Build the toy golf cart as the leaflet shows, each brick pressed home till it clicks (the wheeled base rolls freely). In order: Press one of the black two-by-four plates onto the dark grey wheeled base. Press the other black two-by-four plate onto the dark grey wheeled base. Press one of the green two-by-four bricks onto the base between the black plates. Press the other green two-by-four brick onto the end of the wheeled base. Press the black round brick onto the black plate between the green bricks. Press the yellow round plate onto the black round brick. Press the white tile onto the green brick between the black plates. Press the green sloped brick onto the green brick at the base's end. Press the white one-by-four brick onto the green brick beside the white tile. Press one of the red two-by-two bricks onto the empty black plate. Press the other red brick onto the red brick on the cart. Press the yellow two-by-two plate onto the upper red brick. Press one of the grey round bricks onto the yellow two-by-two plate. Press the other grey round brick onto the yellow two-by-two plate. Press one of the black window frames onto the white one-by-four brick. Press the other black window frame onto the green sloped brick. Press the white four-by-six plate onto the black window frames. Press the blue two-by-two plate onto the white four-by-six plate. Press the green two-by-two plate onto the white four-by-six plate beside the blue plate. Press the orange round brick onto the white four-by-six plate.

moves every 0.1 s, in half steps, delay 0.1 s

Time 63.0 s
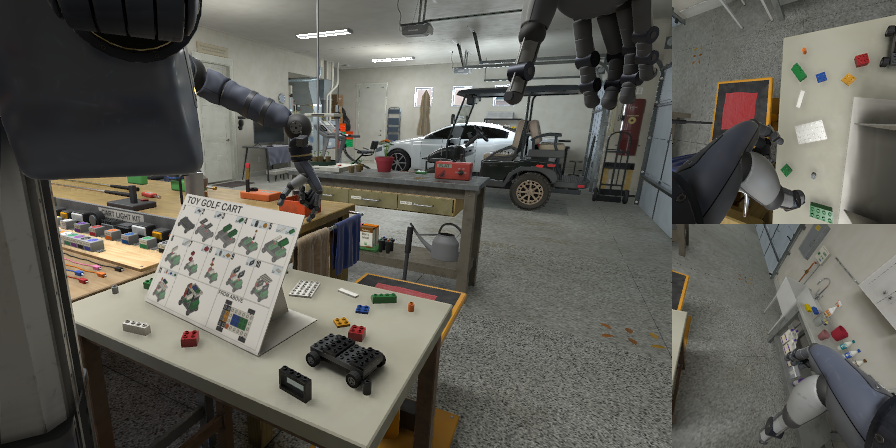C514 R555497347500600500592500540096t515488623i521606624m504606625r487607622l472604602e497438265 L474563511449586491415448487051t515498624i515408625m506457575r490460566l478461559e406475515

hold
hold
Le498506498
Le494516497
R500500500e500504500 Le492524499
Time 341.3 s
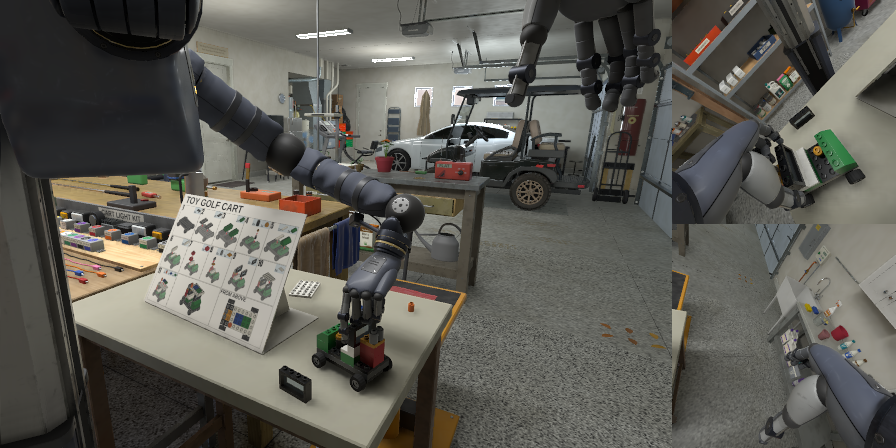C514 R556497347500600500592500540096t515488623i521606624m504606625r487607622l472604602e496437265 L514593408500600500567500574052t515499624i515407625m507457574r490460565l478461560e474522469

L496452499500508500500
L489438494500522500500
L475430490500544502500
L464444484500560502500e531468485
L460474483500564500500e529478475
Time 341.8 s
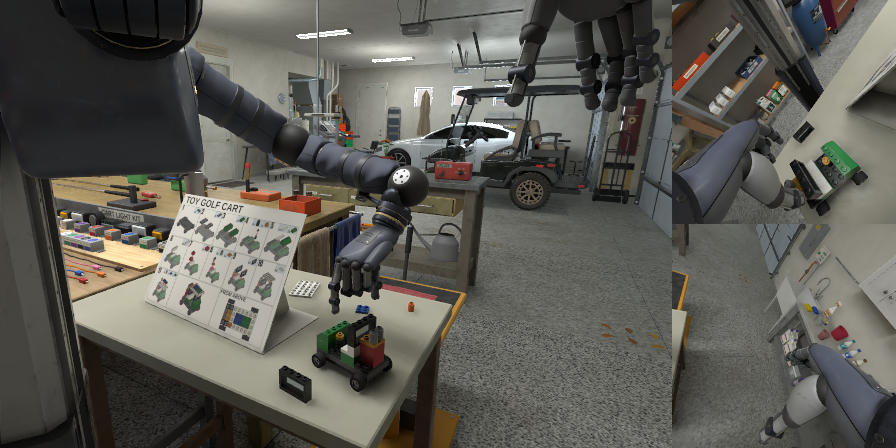C514 R556497347500600500592500540096t515488623i521606624m504606625r487607622l472604602e496437265 L510578407500600500583500556052t515499624i515407625m507457574r490460566l478461560e476517471

L461502481500566500500e522492465
L459520481500566500500
L457534480502566500500
L453544478502566502500
L452554475500566502500
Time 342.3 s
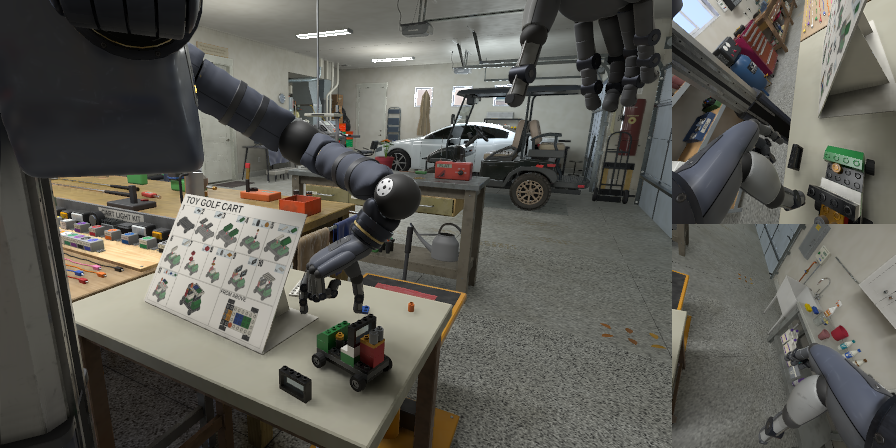C514 R556497347500600500592500540096t515488623i521606624m504606625r487607622l472604602e496437265 L498582401500600500600500496052t515499624i515407625m507457574r490460566l478461560e482515461

L452564475500566500500e491540446
L454564476500560500500e474556449
L459558479500548500500e465558455
L468546484500536498500e467548466
L478534488500524498500e472536475
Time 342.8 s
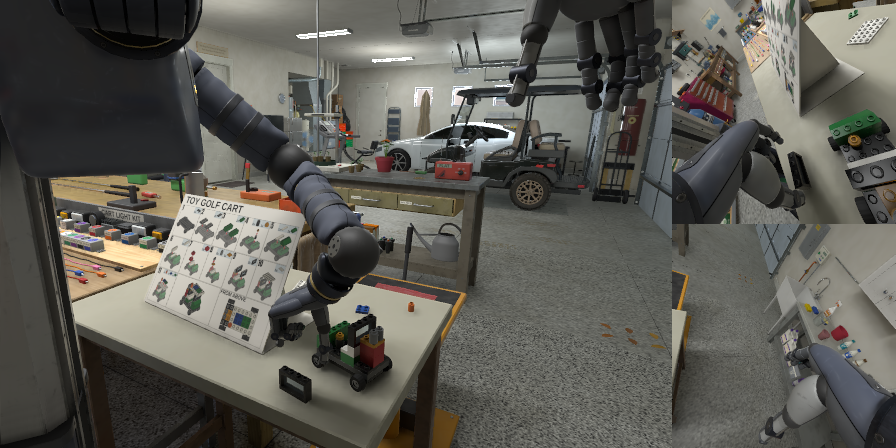C514 R556497347500600500592500540096t515488623i521606624m504606625r487607622l472604602e496437265 L486598395499600500584500445052t515499624i515407625m507457574r490460566l478461560e478526447

L487520492500514500500e480524484
L496508497
hold
L500500500500500500500
hold
L500504502
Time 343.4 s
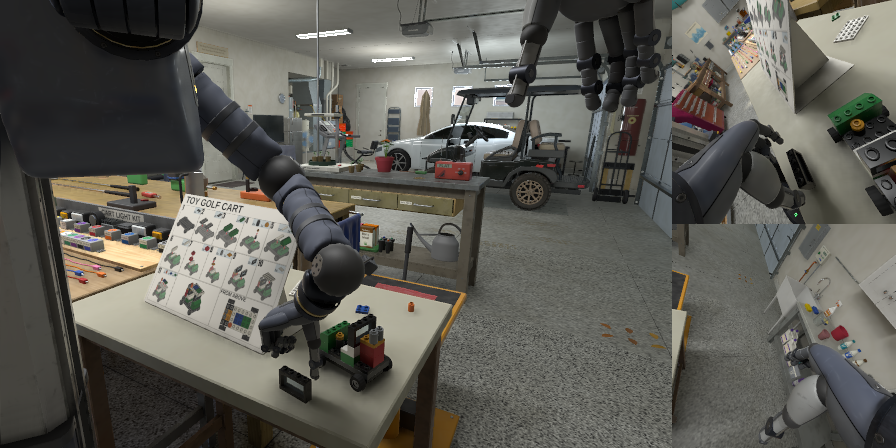C514 R556497347500600500592500540096t515488623i521606624m504606625r487607622l472604602e496437265 L484602393500600500578500438052t515499624i515407625m507457574r490460566l478461560e474532444

L499514504e490510498
L499524504e481518495
L500530502e481520491
L500528502e486516489
L500524500e487512492
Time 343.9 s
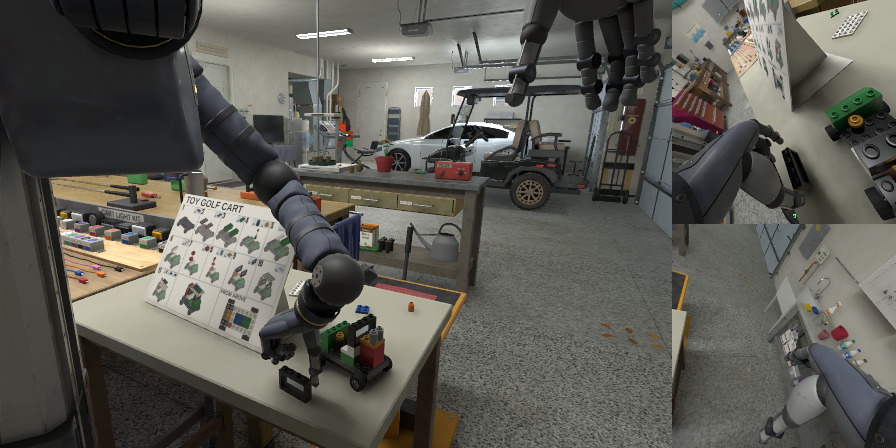C514 R556497347500600500592500540096t515488623i521606624m504606625r487607622l472604602e496437265 L484606394500600500578500438052t515499624i515407625m507457574r490460566l478461560e471535442

L500520500e487510492
L500512500e489510494
L500506500e490508496
L500502500
hold
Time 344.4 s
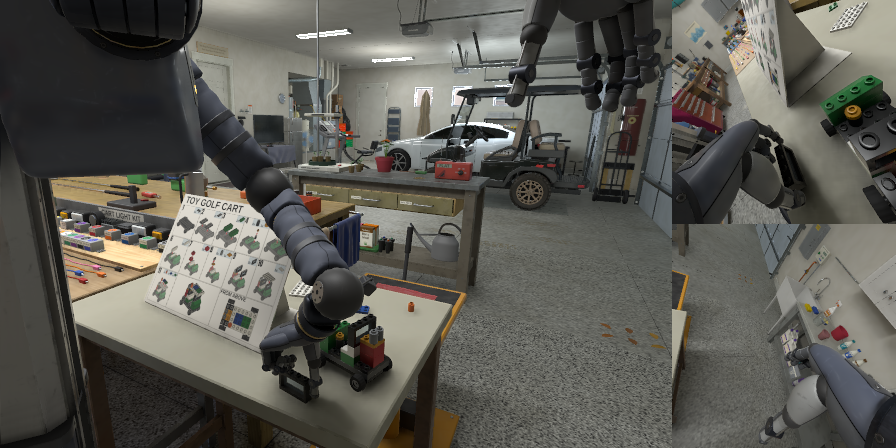C514 R556497347500600500592500540096t515488623i521606624m504606625r487607622l472604602e496437265 L484611394500600500578500438052t515499624i515407625m507457574r490460566l478461560e468538440

hold
Lt500495500i500504500
hold
Lt500495500i500504500
Lt500496500i500505500
Lt500496500
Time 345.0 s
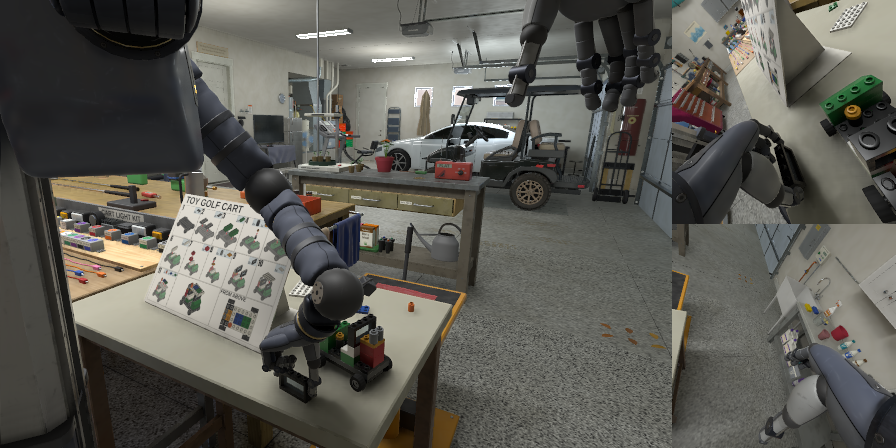C514 R556497347500600500592500540096t515488623i521606624m504606625r487607622l472604602e496437265 L484611394500600500578500438045t515494624i515412625m507457574r490460566l478461560e468538440

Lt500496500i500505500
Lt500496500i500505500
Lt500496500
Lt500484499i501515499m500500498r500500498l501499498
Lt501474496i502526496m500500497r500500497
Lt502471495i503528495m500500497l501499497
Lt502470494i503530494m500500497r500500497
Lm500500497r500500497l500500498
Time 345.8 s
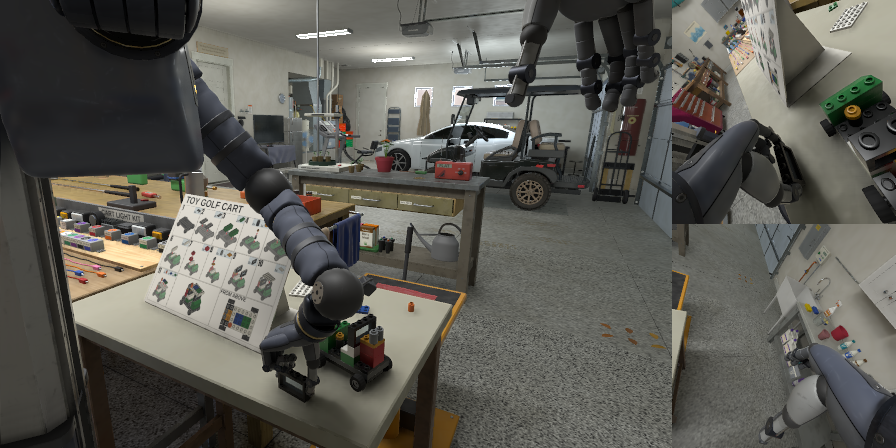C514 R556497347500600500592500540096t515488623i521606624m504606625r487607622l472604602e496437265 L484611394500600500578500438038t515489624i515417625m507457571r490460563l479460557e468538440

Lt502471495i503531494m500500497r500500497l500500498
Lm500500497r500500497l500500498
L500498500
L500494500m500500497r500499497l500499498
L500486500
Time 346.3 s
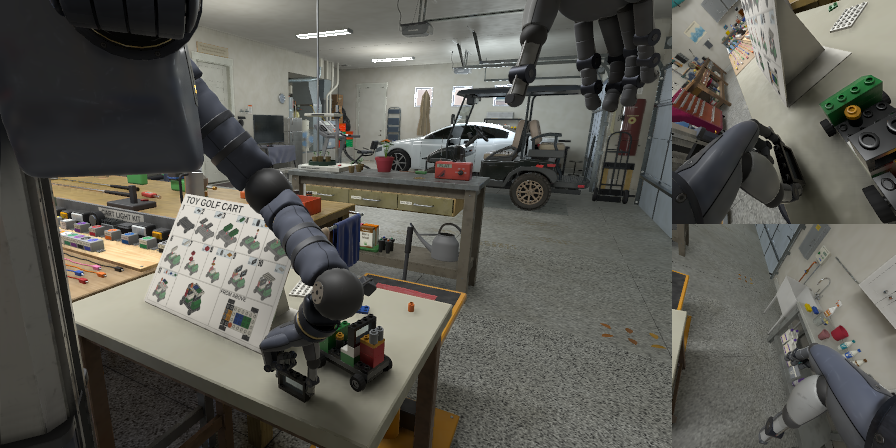C514 R556497347500600500592500540096t515488623i521606624m504606625r487607622l472604602e496437265 L484611394500600500578500438038t515489624i514417625m507457566r490460559l479460554e468538440

L500476500
L500460502m500499498r499499499l500499498
L500444502
L500434500
L498432500e525474519
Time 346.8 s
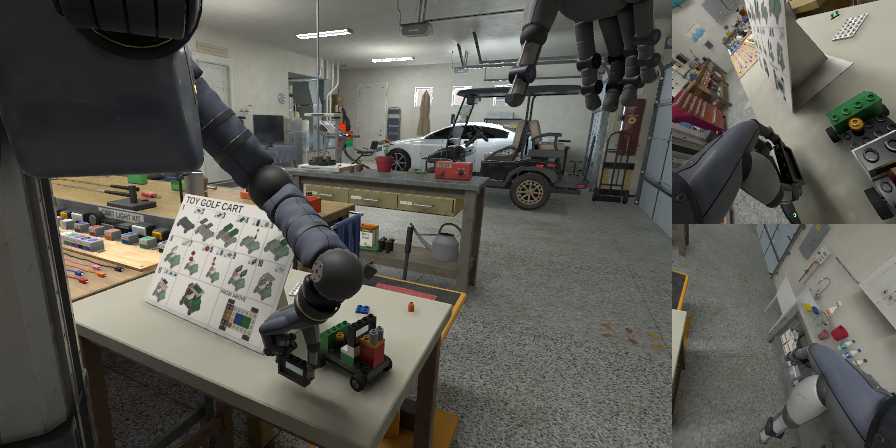C514 R556497347500600500592500540096t515488623i521606624m504606625r487607622l472604602e496437265 L484604394500600500578500438038t515489624i514417625m507456563r490458556l478459552e469536443

L500440500e533466518
L500458500e528470513
L500476500e515482507
L500490500e506492503
hold
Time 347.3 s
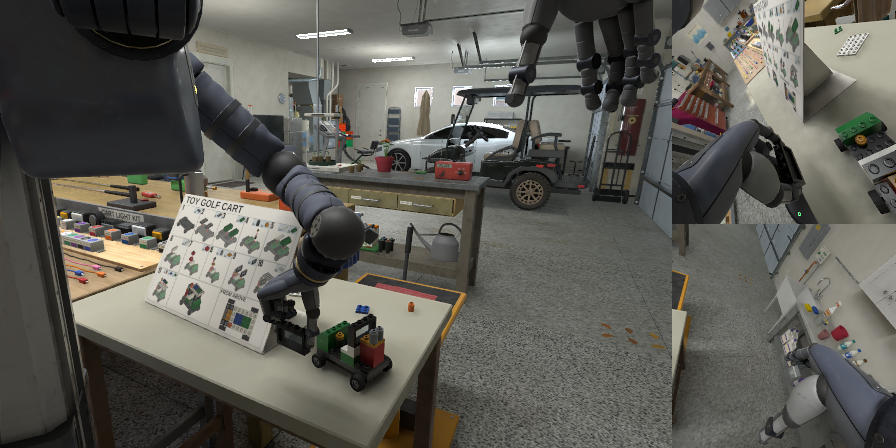C514 R556497347500600500592500540096t515488623i521606624m504606625r487607622l472604602e496437265 L484589394500600500578500438038t515489624i514417625m507456563r490458556l478458551e476530447

hold
hold
L502500502500496500500
L504504513500484500500e499496518
L509510530498462498500e499488542
L518510546499436496500e498478569
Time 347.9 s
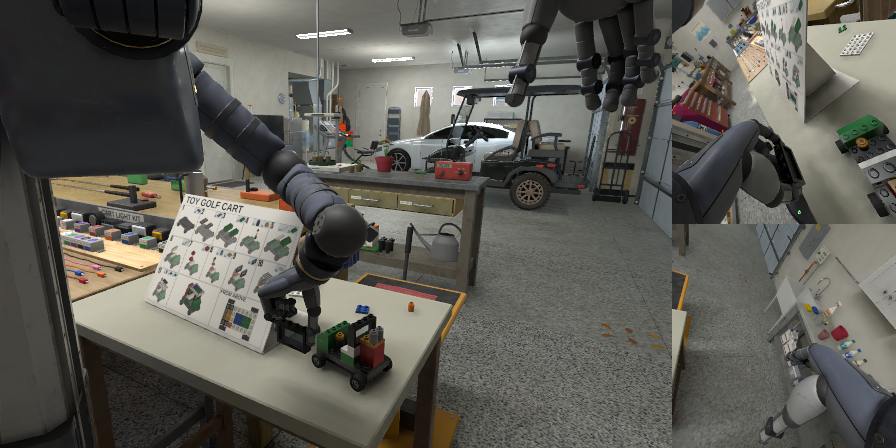C514 R556497347500600500592500540096t515488623i521606624m504606625r487607622l472604602e496437265 L484589395500600500581500442038t515489624i514417625m507456563r490458556l478458551e476529449

L526506557498412498500e493470588
L538496563498396498500e484460601
L547484565498390500500e478454602
L554472560498392502500e473452595
L554466550495402503500t501470494m500499500r500499499e472456580
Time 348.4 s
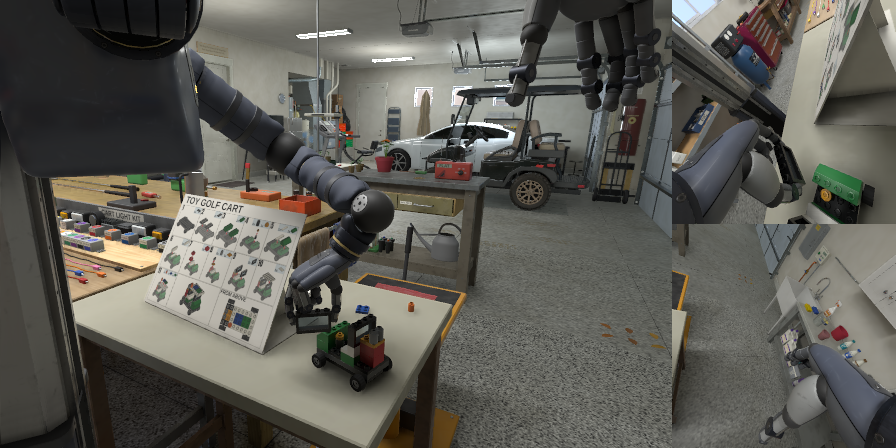C514 R556497347500600500592500540096t515488623i521606624m504606625r487607622l472604602e496437265 L492589408503600501599497511038t515489624i514417625m507456563r490458556l478458551e473520472

L546470539495426503500e475464561
L530480526498456502500e484478536
L512490510500482500500
L502496500500496500500
hold
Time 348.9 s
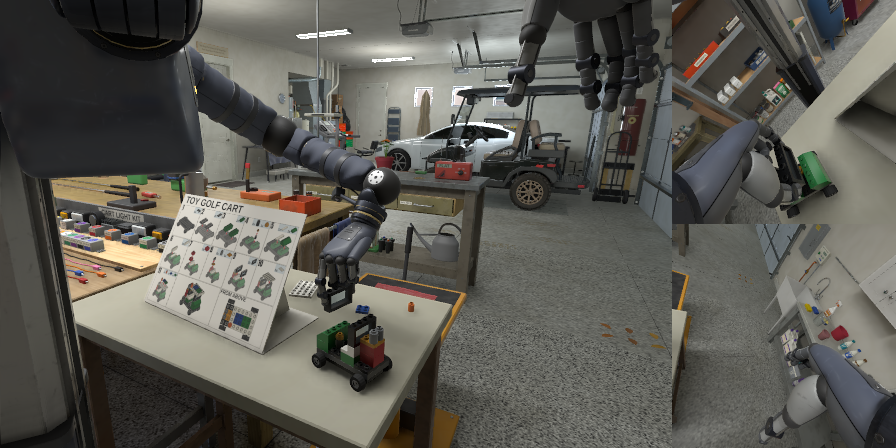C514 R555497347500600500592500540096t515488623i521606624m504606625r487607622l472604602e496437265 L503582419500600499569501572038t515489624i514417625m507455563r490457556l478458551e468512485

hold
L495502503500500500500
L493502505502498500500
L495500505
L500500502
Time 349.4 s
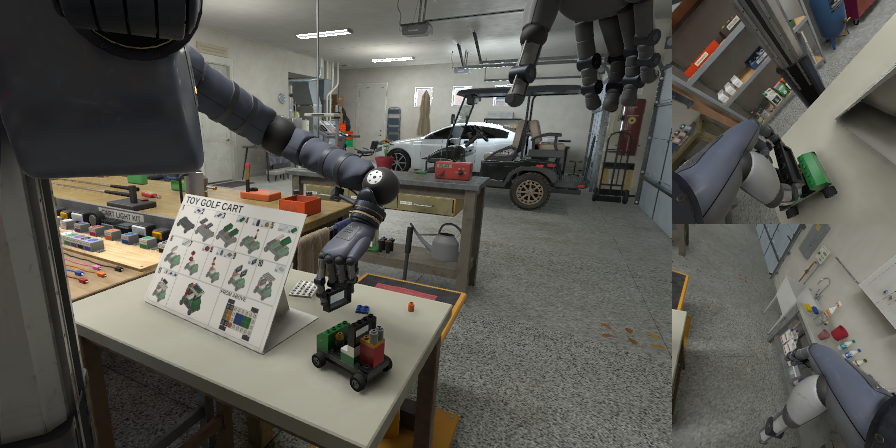C514 R556497347500600500592500540096t515488623i521606624m504606625r487607622l472604602e496437265 L502583419500600499569501572038t515489624i514417625m507455563r490457556l478458551e467513486

L500510500
L500522498
L500526500
L500524500
L500522502
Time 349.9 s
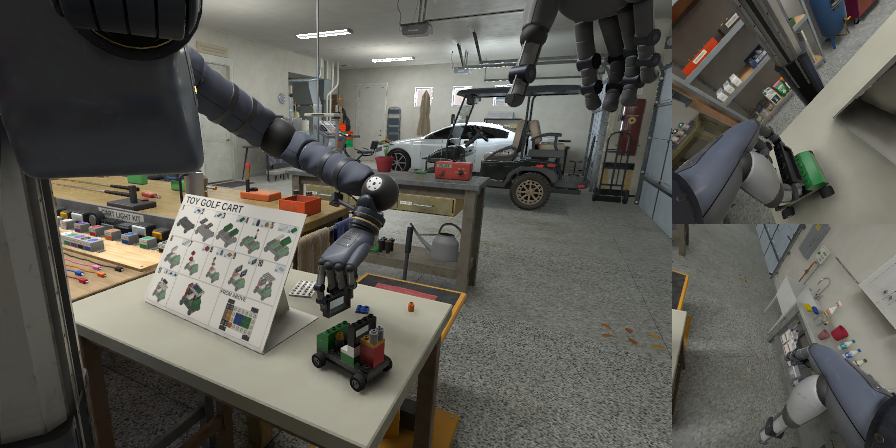C514 R556497347500600500592500540096t515488623i521606624m504606625r487607622l472604602e496437265 L502586420500600500569500573038t515489624i514417625m507455563r490457556l478458551e467514485

L498518500
L498516500
L500514500
L500510500
L500506500
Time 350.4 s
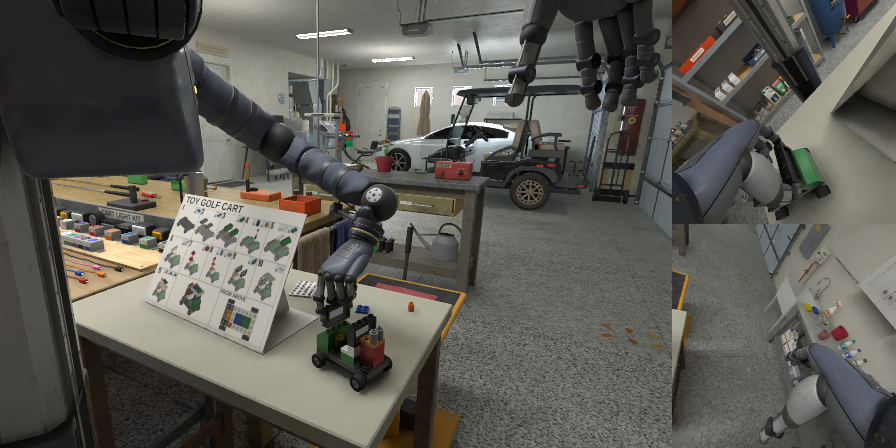C514 R556497347500600500592500540096t515488623i521606624m504606625r487607622l472604602e496437265 L502591420500600500569500573038t515489624i514417625m507455563r490457556l478458551e467517483

L500504500
hold
hold
hold
L500500500500498498500
L500502498
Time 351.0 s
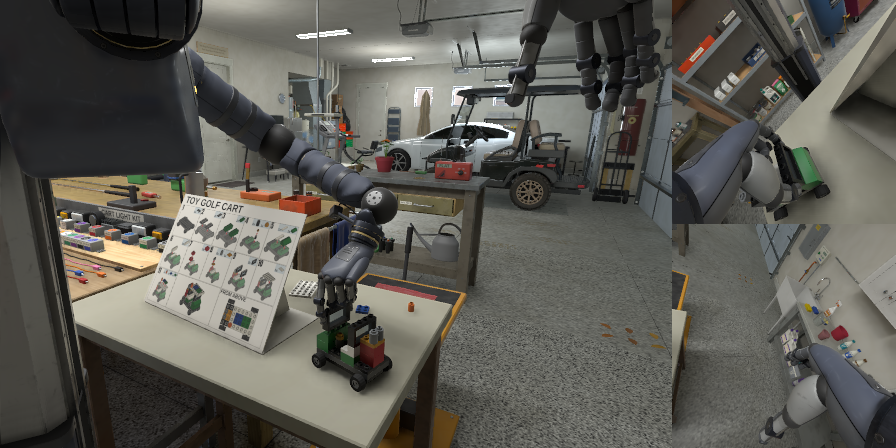C514 R556497347500600500592500540096t515488623i521606624m504606625r487607622l472604602e496437265 L502592420500600500569500573038t515489624i514417625m507455563r490457556l478458551e467517483

L500504498
L500504498
hold
L500504500
hold
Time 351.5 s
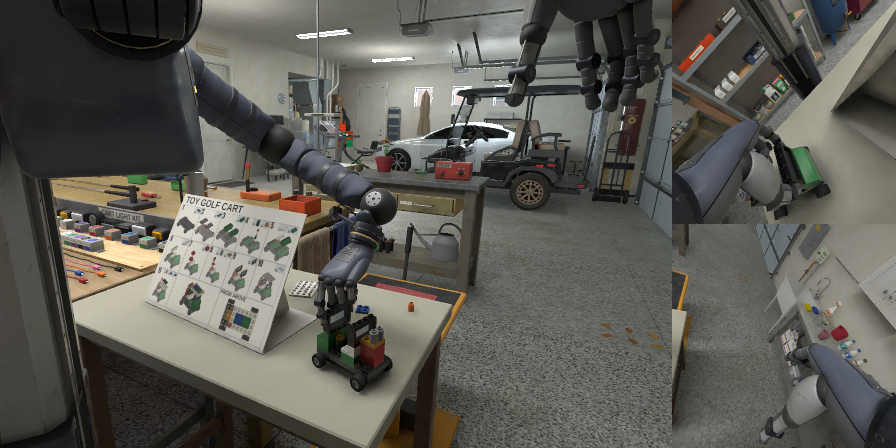C514 R556497347500600500592500540096t515488623i521606624m504606625r487607622l472604602e496437265 L502593419501600500568500573038t515489624i514417625m507455563r490457556l478458551e466517483

hold
hold
L498506500
L498510500
L498514500
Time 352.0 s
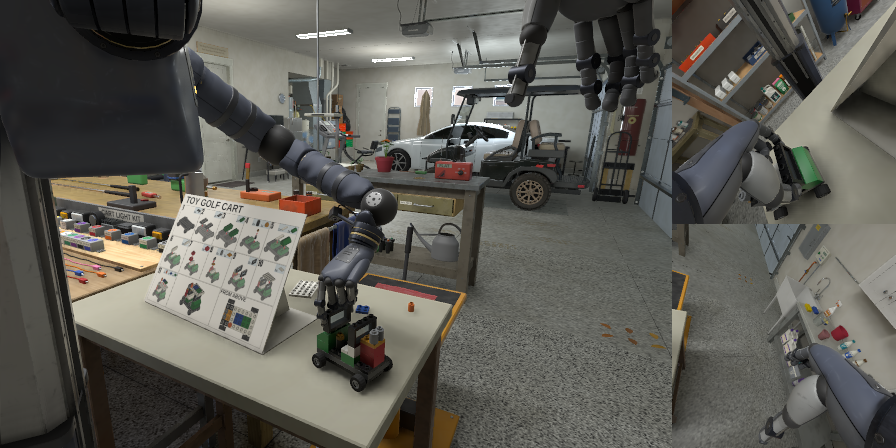C514 R555497347500600500592500540096t515488623i521606624m504606625r487607622l472604602e496437265 L502593419501600500568500573039t515489624i514417625m507455563r490457556l478458551e466518482

L498518502
L498522502
L498526502
L502500502500500500500
L504486503
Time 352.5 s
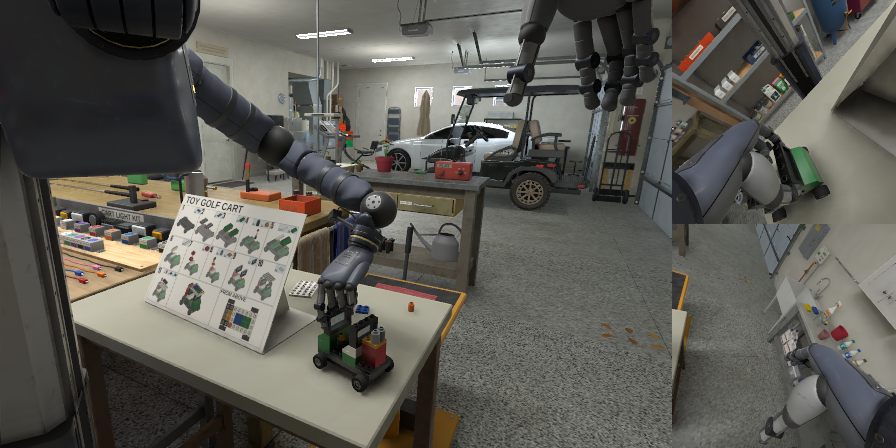C514 R555497347500600500592500540096t515488623i521606624m504606625r487607622l472604602e496437265 L502595419501600500568500573039t514490624i514418625m507455563r490457556l478458551e466519482

L500494502500500500500
L496500499
hold
hold
L498496502
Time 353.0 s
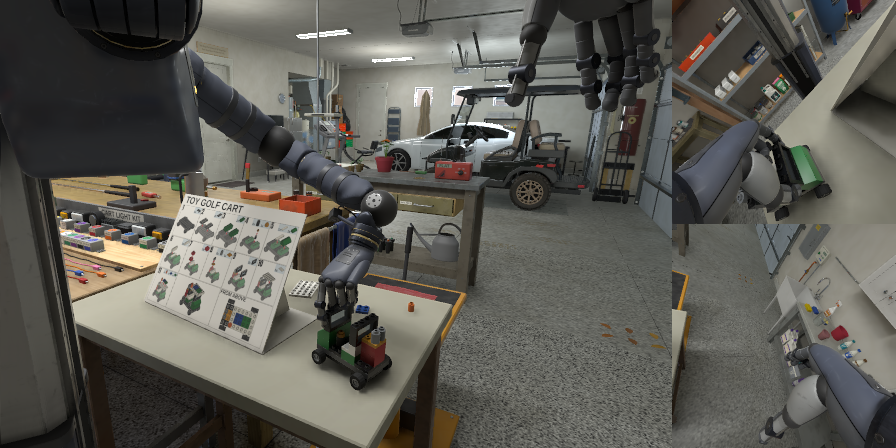C514 R555497347500600500592500540096t515488623i521606624m504606625r487607622l472604602e496437265 L502594419501600500568500573039t514490624i515418625m507455563r490457556l478458551e466518482

L498494502
hold
L500496500
hold
hold
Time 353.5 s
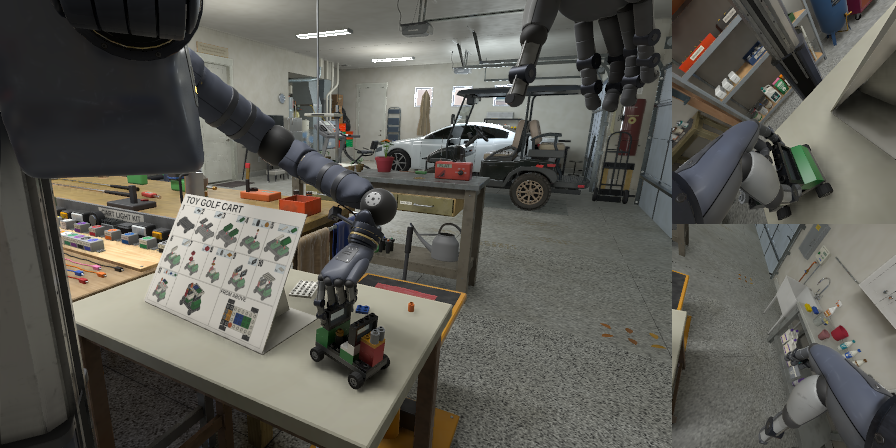C514 R556497347500600500592500540096t515488623i521606624m504606625r487607622l472604602e496437265 L502593420501600500568500573039t514490624i515418625m507455563r490457556l478458551e466518483

L500500500t503470495i503529494
hold
hold
hold
hold
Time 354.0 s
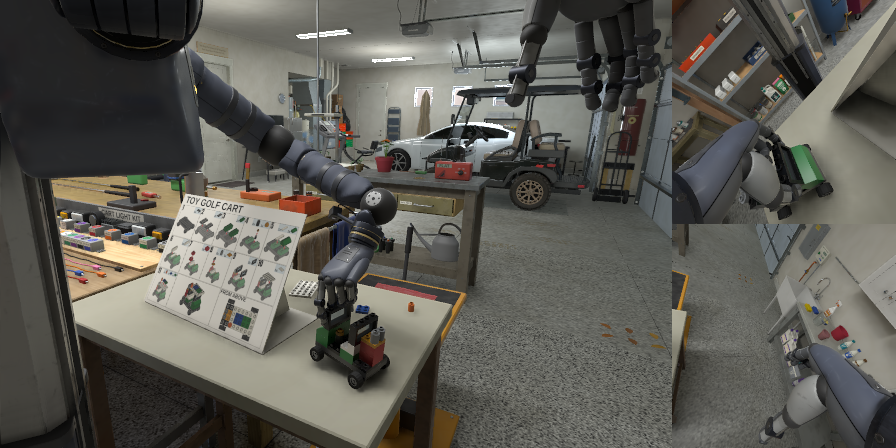C514 R556497347500600500592500540096t515488623i521606624m504606625r487607622l472604602e496437265 L502593419501600500568500573039t515490624i514418625m507455563r490457556l478458551e466518483

hold
Lt502472496i503527496
Lt501487499i501512499
Lt500501500i500499500
Lt500502500i500499500
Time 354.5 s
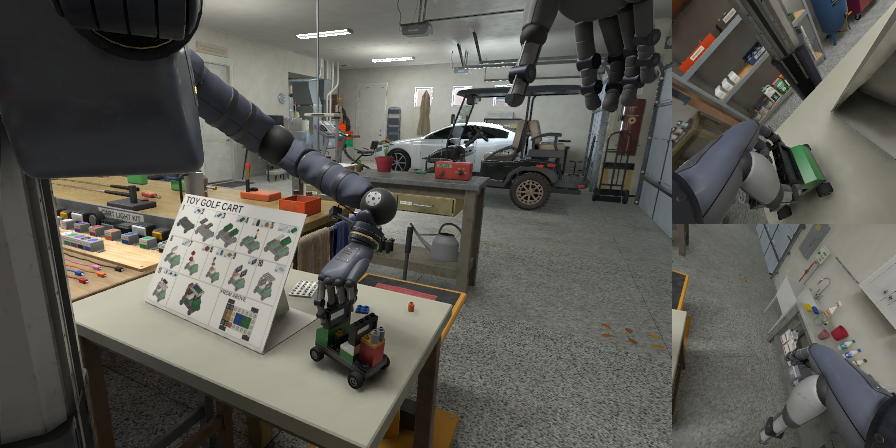C514 R556497347500600500592500540096t515488623i521606624m504606625r487607622l472604602e496437265 L502593419501600500568500573039t515490624i515417625m507455563r490457556l478458551e466518483

Lt500503500i500498500
Lt500503500i500497500
Lt500506500i500493500m500501504r500501502l500501501
Lt500504500i500495500m500501506r500502506l501502505
Lt500502500m500500506r500501504l500501504
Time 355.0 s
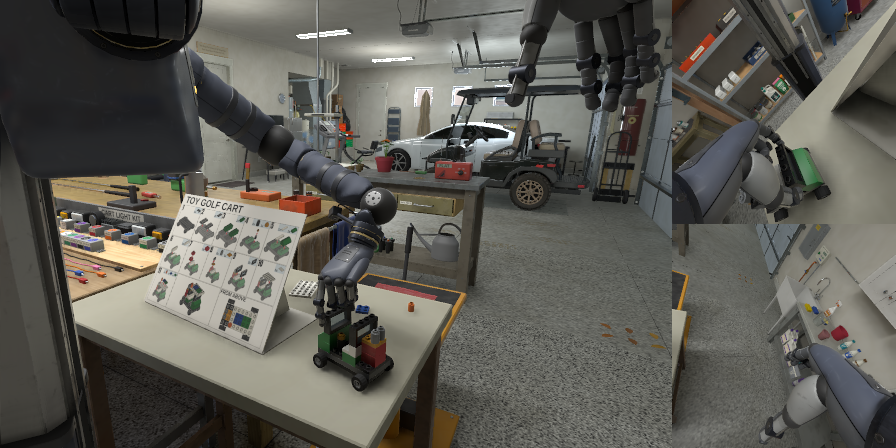C514 R556497347500600500592500540096t515488623i521606624m504606625r487607622l472604602e496437265 L502593419501600500568500573045t515494624i515413625m507455563r490457556l478458551e466518483

Lm500500506r500502504l501502504
Lt500499500m500501505r500501505l501502503
Lm500501504l501501503
Lr500499503
hold
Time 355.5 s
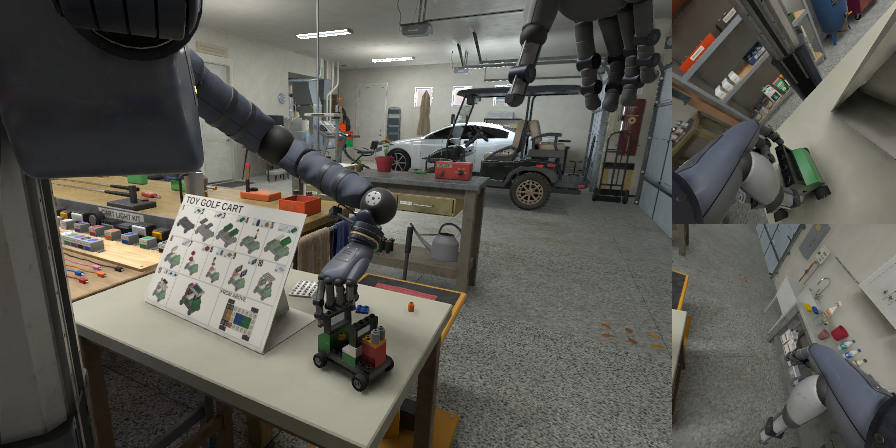C514 R556497347500600500592500540096t515488623i521606624m504606625r487607622l472604602e496437265 L502593420501600500568500573049t515497624i515409625m507457573r490460564l479462558e466518483

Lr500500501l500500501
L500486500
L500466500
L500464500
L498476500
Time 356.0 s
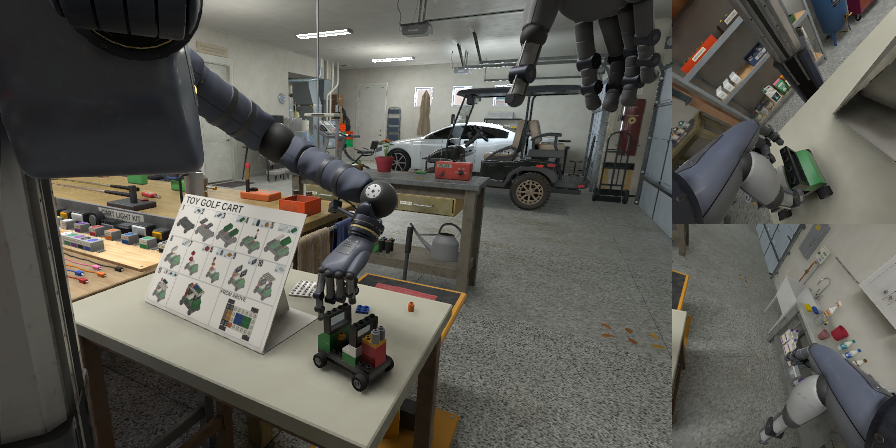C514 R556497347500600500592500540096t515488623i521606624m504606625r487607622l472604602e496437265 L503588419501600500568500573049t515497624i515409625m507457574r490460566l479462559e466516484

L491490492
L482498485502500502500
L473500479
L472500477
L474500477
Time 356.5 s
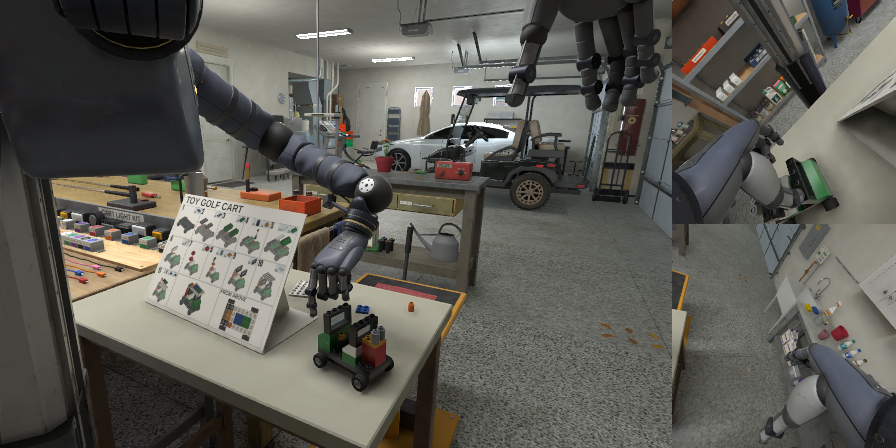C514 R556497347500600500592500540096t515488623i521606624m504606625r487607622l472604602e496437265 L498586416500600500568500573049t515497624i515409625m507457574r490460566l479462559e466516485

L474500477e500500500
L482500485
L493500495
hold
hold
hold
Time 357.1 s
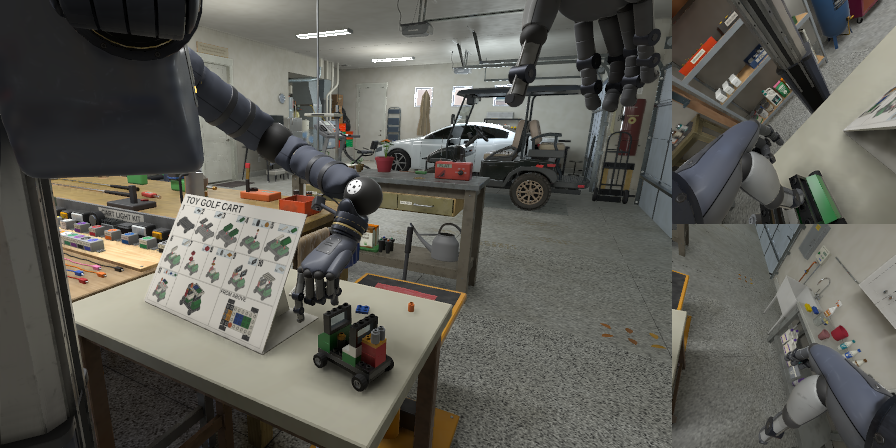C514 R556497347500600500592500540096t515488623i521606624m504606625r487607622l472604602e496437265 L494586412500600500568500573049t515497624i515409625m507457574r490460566l479462559e465516485

L500502500
L500506500
L500508500
L500510500
L500510500
L498512500
